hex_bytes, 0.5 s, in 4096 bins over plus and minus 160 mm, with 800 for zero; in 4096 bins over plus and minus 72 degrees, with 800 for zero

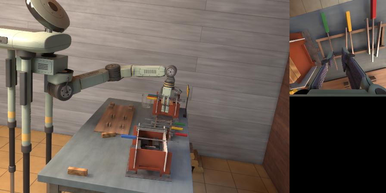R 196 542 1755, 0 100 -1, -34 -1 -94, 23. Base. Camera 659, 3 26 96, 99 -11 0

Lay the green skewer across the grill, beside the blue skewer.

7DB6CAA7A7FD7FB6E2CEE800800800
